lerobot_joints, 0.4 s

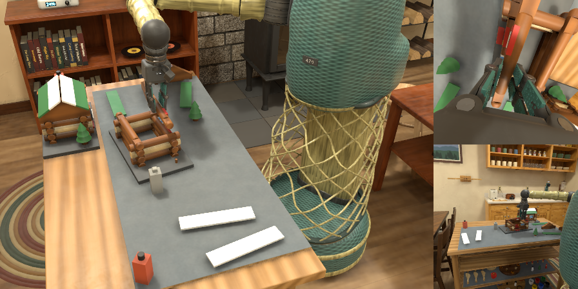R joints 97 59 88 115 91 92 -8, 681 -274 146, 6 -3 -100, 90 -44 7, 23. Torso joints 593. Base. Camera 1498 679 851, -62 -53 -57, -65 76 -1
{"j1.pos": 96.8, "j2.pos": 58.6, "j3.pos": 88.2, "j4.pos": 114.9, "j5.pos": 91.0, "j6.pos": 91.6, "j7.pos": -7.6, "grip.pos": 20, "t1.pos": 593.1, "forward.pos": 0.0, "left.pos": 0.0, "turn_left.pos": 0.0}

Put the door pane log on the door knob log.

{"j1.pos": 96.0, "j2.pos": 58.3, "j3.pos": 87.4, "j4.pos": 114.9, "j5.pos": 90.1, "j6.pos": 90.1, "j7.pos": -11.3, "grip.pos": 11, "t1.pos": 593.1, "forward.pos": 0.1, "left.pos": 0.0, "turn_left.pos": 0.0}
